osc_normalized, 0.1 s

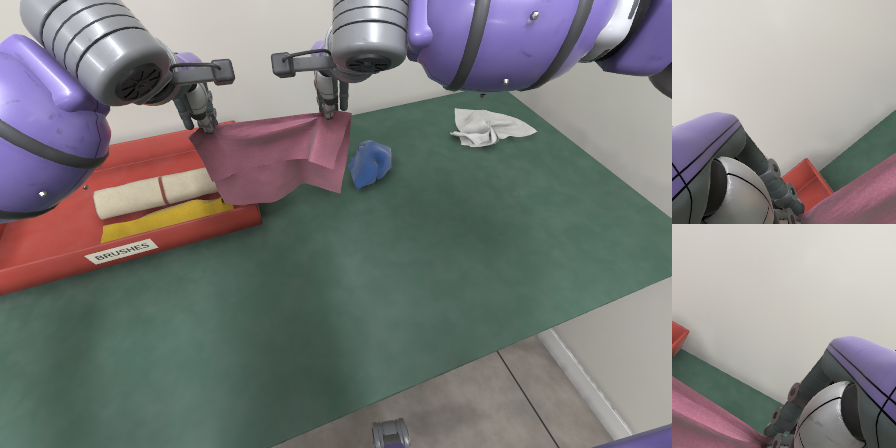R 563 -92 276, 20 0 -98, 98 0 20, 0, tips 15 39 124, 22 50 125, 4 47 125, -12 47 121. L 562 95 277, 21 0 -98, -98 0 -21, 0, tips 15 -39 125, 22 -50 125, 6 -49 125, -13 -47 122. Base. Head -12 54. Camera 138 -16 550, 57 -12 -81, -21 -98 0

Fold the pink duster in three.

[0.000, 0.000, 0.000, 0.000, 0.000, 0.000, 1.00, 0.000, 0.000, 0.000, 0.000, 0.000, 0.000, 0.000, 0.000, 0.000, 0.000, 0.000, 0.000, 0.000, 0.000, 0.000, 0.000, 0.000, 0.000, 1.00, 0.000, 0.000, 0.000, 0.000, 0.000, 0.000, 0.000, 0.000, 0.000, 0.000, 0.000, 0.000, 0.017, 0.103, 0.013, 0.000, 0.000]
